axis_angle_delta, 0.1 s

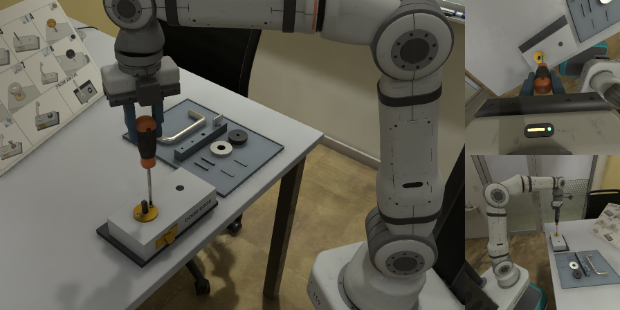R 484 -204 241, 0 0 -100, -99 -12 0, 31. Base. Camera 567 418 691, -28 -73 -62, -95 32 5

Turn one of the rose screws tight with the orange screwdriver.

position: 0.0 0.0 -0.5; rotation: -0.11 -0.10 0.99 0.5; gripper: 2.1
base: 0.0 0.0 0.0
